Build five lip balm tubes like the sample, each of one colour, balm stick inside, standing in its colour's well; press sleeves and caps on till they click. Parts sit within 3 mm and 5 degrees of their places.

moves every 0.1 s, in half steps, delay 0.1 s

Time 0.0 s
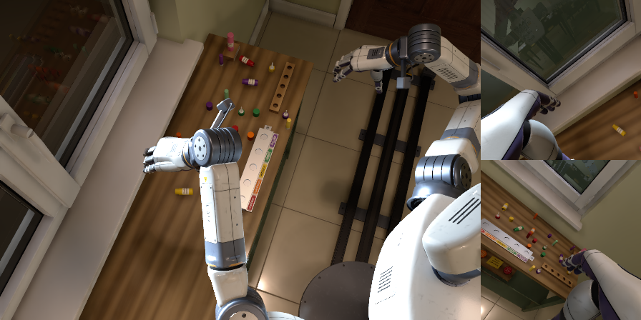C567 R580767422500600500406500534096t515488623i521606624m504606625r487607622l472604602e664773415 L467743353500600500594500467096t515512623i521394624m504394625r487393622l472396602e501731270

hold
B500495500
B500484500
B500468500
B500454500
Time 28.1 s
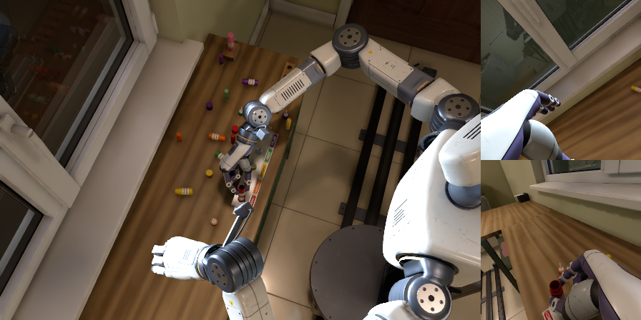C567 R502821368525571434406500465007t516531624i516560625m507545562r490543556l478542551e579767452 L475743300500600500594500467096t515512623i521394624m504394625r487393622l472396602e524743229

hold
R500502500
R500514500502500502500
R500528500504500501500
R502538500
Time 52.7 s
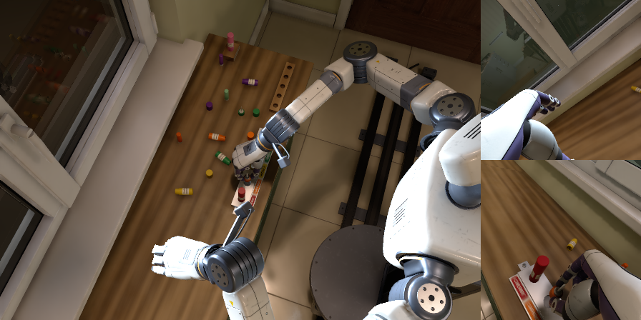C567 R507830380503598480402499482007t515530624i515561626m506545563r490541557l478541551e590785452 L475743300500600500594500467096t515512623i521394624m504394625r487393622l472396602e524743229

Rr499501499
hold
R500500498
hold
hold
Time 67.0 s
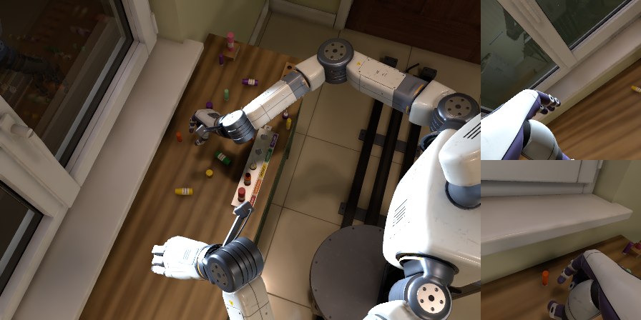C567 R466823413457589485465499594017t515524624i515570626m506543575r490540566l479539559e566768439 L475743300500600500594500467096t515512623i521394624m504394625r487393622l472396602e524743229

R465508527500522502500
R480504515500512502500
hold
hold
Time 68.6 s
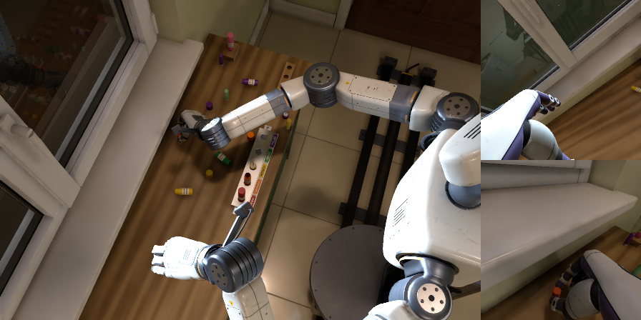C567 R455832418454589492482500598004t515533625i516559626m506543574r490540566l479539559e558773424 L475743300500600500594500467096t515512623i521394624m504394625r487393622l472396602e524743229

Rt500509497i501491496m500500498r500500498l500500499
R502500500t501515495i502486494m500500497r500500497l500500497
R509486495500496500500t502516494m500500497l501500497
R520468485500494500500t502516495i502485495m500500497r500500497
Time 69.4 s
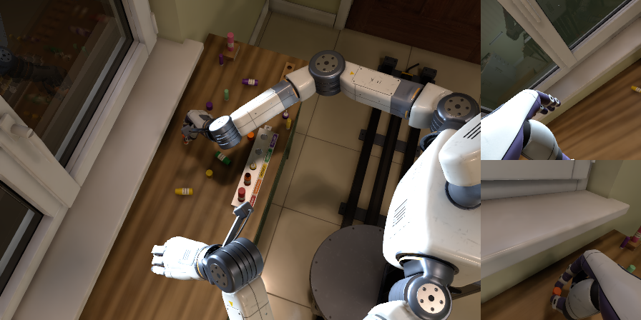C567 R462824413455588488474499596001t515534624i517558626m507543569r490540561l479540555e562769434 L475743300500600500594500467096t515512623i521394624m504394625r487393622l472396602e524743229

R584464445500464498500
R584466445498462498500m500500497r500501498l500501498e545480553
R581468443498462498500e542476547
R581470443498462500500e542476543
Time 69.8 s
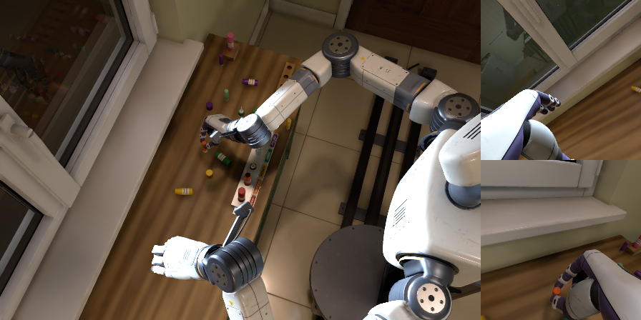C567 R478817402458588479453499588001t515534624i516558626m507544566r490540558l479540553e571766445 L475743300500600500594500467096t515512623i521394624m504394625r487393622l472396602e524743229

R583472443500464498500t503514495m500501498r499501499l500501499
R583472443500466498500
R581476443500468498500
R578482446500472500500i502485494r500501499e525490521
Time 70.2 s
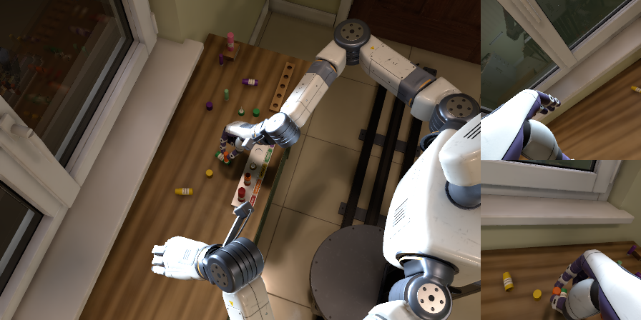C567 R494811391465588469433500575002t515534624i516558626m507544563r490541557l478541551e579762452 L475743300500600500594500467096t515512623i521394624m504394625r487393622l472396602e524743229

R563496458500480500500
R542506468500488500500
R522510483
hold
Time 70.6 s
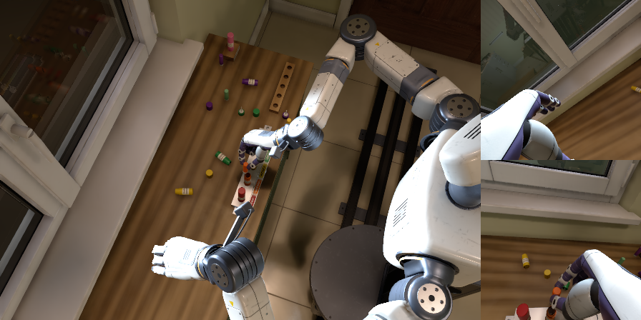C567 R507810381469588465423499564002t515534624i516557626m507545563r490542556l478541551e582762455 L475743300500600500594500467096t515512623i521394624m504394625r487393622l472396602e524743229

hold
hold
R500508500
R500516500502500498500
R500522500
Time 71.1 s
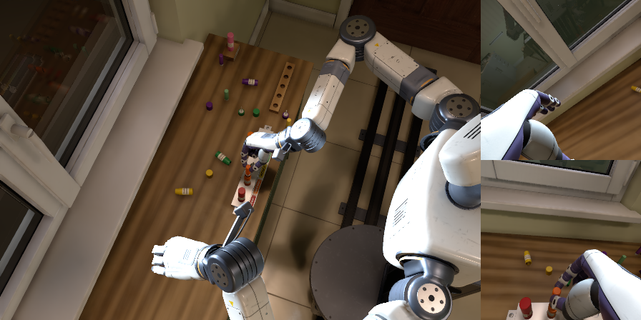C567 R508811381470588464423500564002t515534624i516557626m507545563r490542556l478541551e582763455 L475743300500600500594500467096t515512623i521394624m504394625r487393622l472396602e524743229

R500524500
R500540500
R500552500
R500552502e504524498
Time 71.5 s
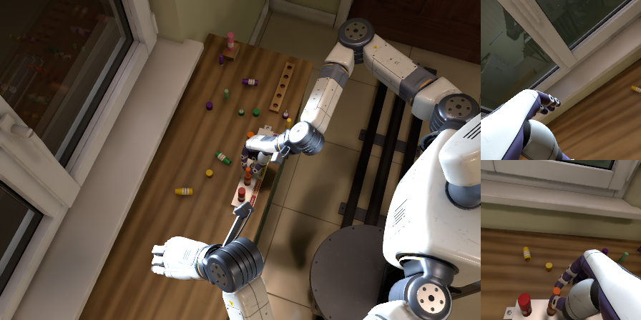C567 R508815381471589465423500564002t515534624i516557626m507545563r490542556l478541551e582765454 L475743300500600500594500467096t515512623i521394624m504394625r487393622l472396602e524743229

R500542500t502511497i501489496e502516498
R500526500t501504499i501496499
R500512500t500499500i500501500
Rt500497500i500503500
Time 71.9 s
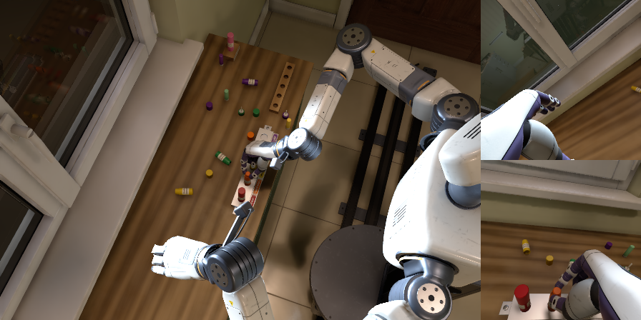C567 R508824381471589465423500564003t516533624i516558626m507545563r490542556l478541551e582769453 L475743300500600500594500467096t515512623i521394624m504394625r487393622l472396602e524743229

R500502500t500495500i500505500
Rt500493500i499509500m500500502r500500503l500500503
Ri499507500m500499507r500499504l500499503
Rt499499500i499503500m500499505r500498507l501498506
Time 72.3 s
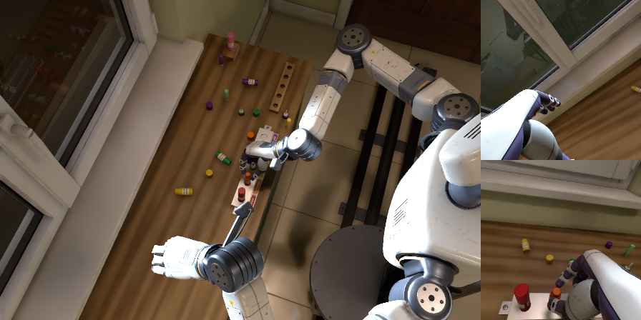C567 R508824381471589465423500564011t515528624i516563626m507545563r490542557l478541552e582769453 L475743300500600500594500467096t515512623i521394624m504394625r487393622l472396602e524743229

Rl500499503
R500492502500498502500t500495500i500506500m500499504r500499505l500500503
R501478506502494502500r500500502l500500502
R500468516504484501500r500500502
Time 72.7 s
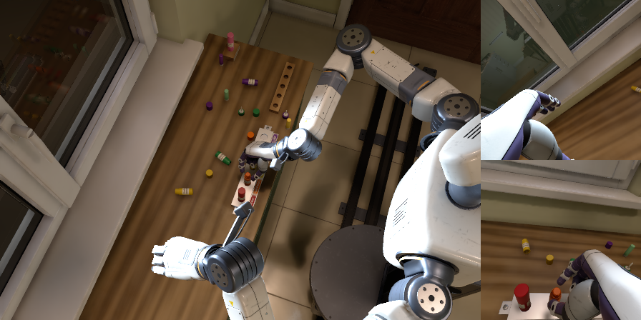C567 R508824381471589465423500564015t515526624i515568626m507543569r490540564l478540557e582769453 L475743300500600500594500467096t515512623i521394624m504394625r487393622l472396602e524743229

R501468526508472501500m500500502
R501476538510458503500m499501502l500500501
R502484544515448504500e556454539
R500492548515444504500m500501501e555454535
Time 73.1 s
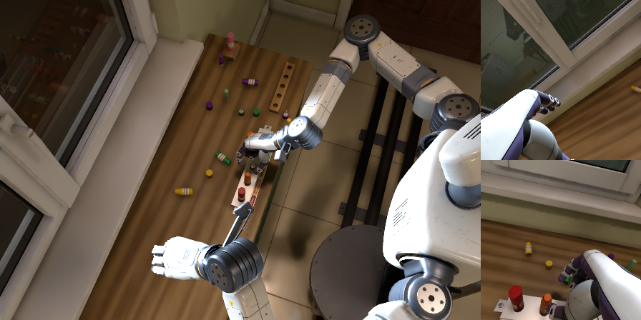C567 R508819385475590465413496550022t515521624i515573626m506543573r490540566l478540558e588764458 L475743300500600500594500467096t515512623i521394624m504394625r487393622l472396602e524743229

R502498544517444504500l501499501e546452528
R501502542517442504500
R501504540517442504500
R501506538515444504500
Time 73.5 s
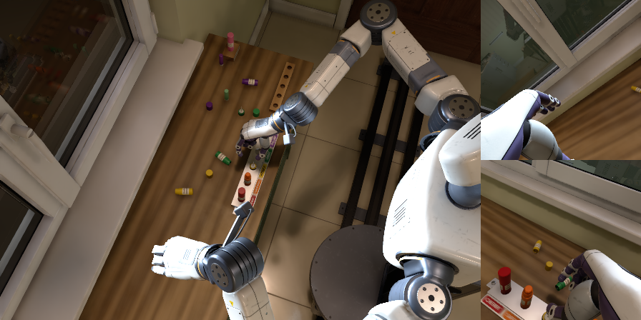C567 R509818394486594468401490514023t515521624i515574626m506543574r490540566l479539560e597755464 L475743300500600500594500467096t515512623i521394624m504394625r487393622l472396602e524743229

R500506534513448504500
R500506532513452504500
R500504530513458504500
R499506526513460504500e500498500
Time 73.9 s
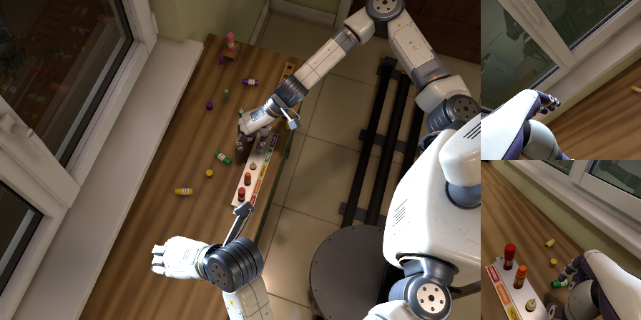C567 R509819401494596473403488478023t515521624i515574626m507544574r490540566l479539560e598744464 L475743300500600500594500467096t515512623i521394624m504394625r487393622l472396602e524743229

R499508524512460502500e509540507
R502512528514452502500e511562511
R504512534515446504500
R505514536515442504500
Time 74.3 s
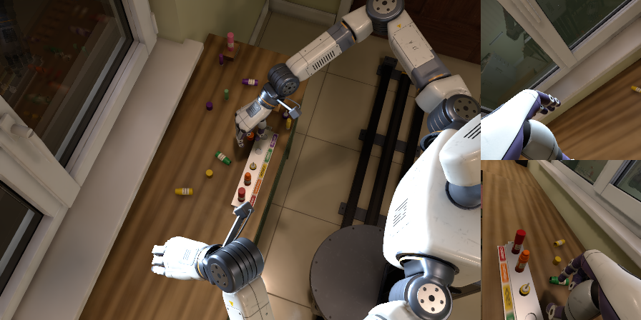C567 R509821407499598480413489451023t515521624i515574626m507544574r490540566l479539560e598748465 L475743300500600500594500467096t515512623i521394624m504394625r487393622l472396602e524743229

R503516536515442504500
R503520536517442504500
R503526538517444506500
R502530534515450504500e470512486
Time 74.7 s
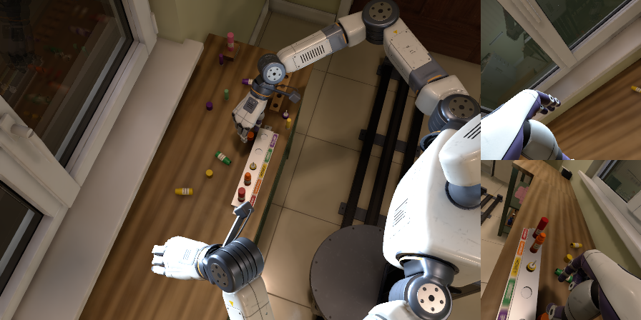C567 R510824414501600490438493422023t515521624i515574626m507544574r490540566l479539560e597756464 L475743300500600500594500467096t515512623i521394624m504394625r487393622l472396602e524743229

R502532528512458502500e472510486
R502532518508470503500
R501530510506482501500
R501522506
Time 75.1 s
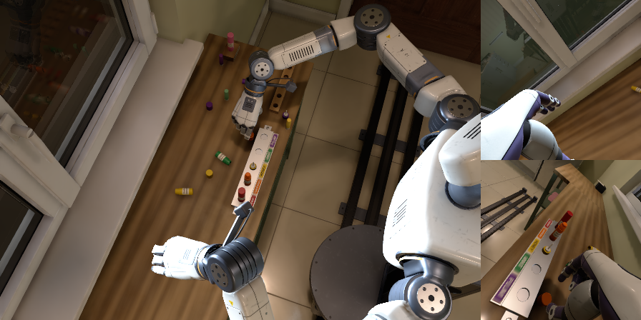C567 R511830420500600499463499407023t515521624i515574626m507544574r490540566l479539560e592759461 L475743300500600500594500467096t515512623i521394624m504394625r487393622l472396602e524743229

hold
hold
hold
R500514500
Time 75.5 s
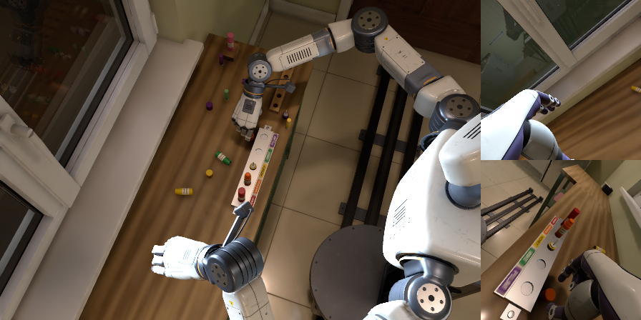C567 R511832421500600500467500406023t515521624i515574626m507544574r490540566l479539560e591761460 L475743300500600500594500467096t515512623i521394624m504394625r487393622l472396602e524743229

R500530500
R500540498
R500536498t500505500i500493500
R500526498
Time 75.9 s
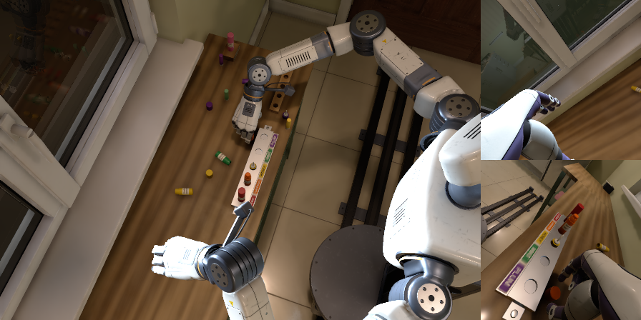C567 R511839421501600500467500406021t515522624i515572626m507544574r490540566l479539560e590764460 L475743300500600500594500467096t515512623i521394624m504394625r487393622l472396602e524743229

R500514500t500505500i500493500
Rt500504500i500493500
Rt499504500i500493500
Rt500504500i501493500
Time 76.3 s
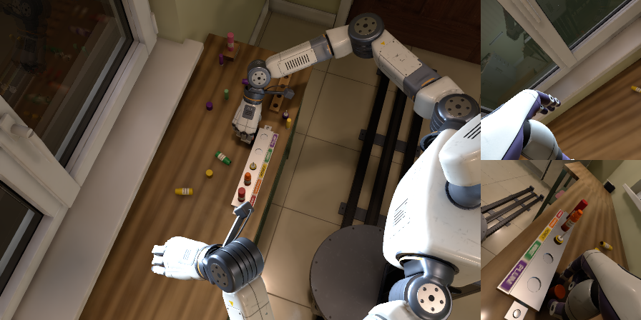C567 R511841421500600500467500406012t515527624i515564626m507544574r490540566l479539560e590765459 L475743300500600500594500467096t515512623i521394624m504394625r487393622l472396602e524743229

Rt500505500i501492500
Rt501506498i501492497l500500499
R499490496498502500500t501512496i502487494m500500497r500500497l500500498
R498474488498506500500t502518494i503482492l501500497
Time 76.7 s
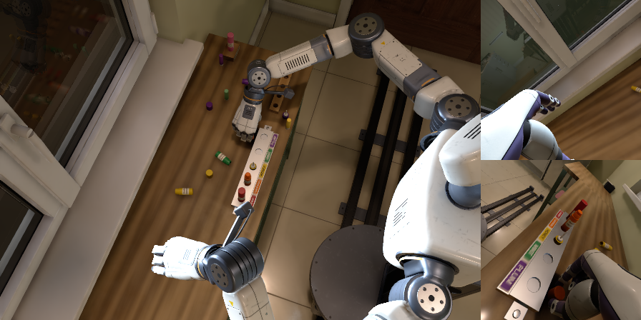C567 R511840421500600500467500406009t515528625i516560626m507544574r490540566l479539559e590765459 L475743300500600500594500467096t515512623i521394624m504394625r487393622l472396602e524743229

R496456470500516502500i503484494m500500497r500500497e505466509
R495444448500526502500t502518495m500500497r500500497l501501497
R494440426500538500500t501515496i502487496m500500497r500500497
R495442412498548500500t501509498i501491498m500500497r500500497l500500498
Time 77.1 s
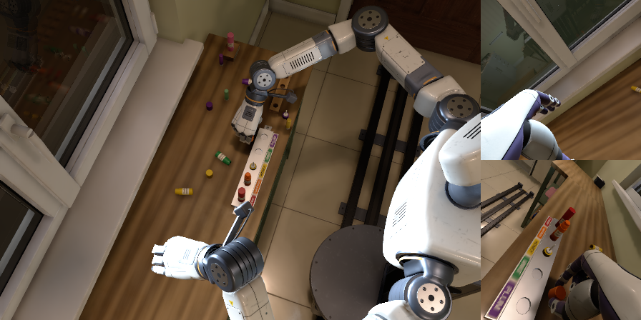C567 R510832414500600500455500411008t515529624i516560625m507544570r490540562l479539556e591760461 L475743300500600500594500467096t515512623i521394624m504394625r487393622l472396602e524743229

R492446406498552500500t501508498i500492497m500500497r500500497l500500498e479422493 Le500502500
R492452410498550500500t501510497i501489496m500500497l500500498e469410482
R493456416498546500500t502512497i502487496m500500497r500501498l500501498e462424475
R495464416498542500500t502514496i502486495m500500497r500501498l500501498e460444469
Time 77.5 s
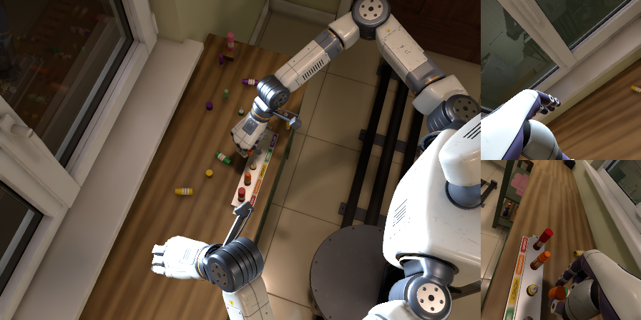C567 R508822396499600500429499430008t515529624i516560625m507544566r490540559l479540553e588746459 L475743300500600500594500467096t515512623i521394624m504394625r487393622l472396602e524743230

R493468418498538500500t502516496i502485495e457462467
R495486432500528500500t502518495i503483494m500501498r499501499l500501499
R496498450500518500500
R497504474t502514496i503486495r500501499l500501499
